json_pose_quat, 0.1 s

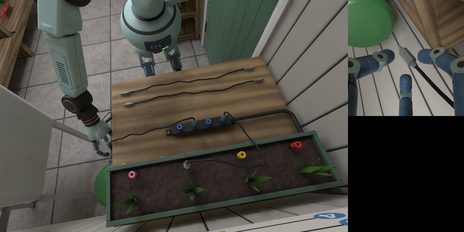R 508 -345 661, 56 5 -83, 76 36 54, 35, tips 0 -25 147, 22 13 146, -22 12 146. Base. Camera 747 -68 1353, -40 4 -92, 28 96 -8
{"arm": {"position": [0.508, -0.345, 0.661], "rotation": [0.228, 0.535, 0.793, 0.184], "gripper": 0.035, "thumb": [0.000, -0.025, 0.147], "index": [0.022, 0.013, 0.146], "middle": [-0.022, 0.012, 0.146]}, "base": [0.000, 0.000, 0.000]}

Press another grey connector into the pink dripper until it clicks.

{"arm": {"position": [0.513, -0.345, 0.652], "rotation": [0.230, 0.533, 0.793, 0.184], "thumb": [0.000, -0.025, 0.146], "middle": [-0.023, 0.013, 0.146]}}
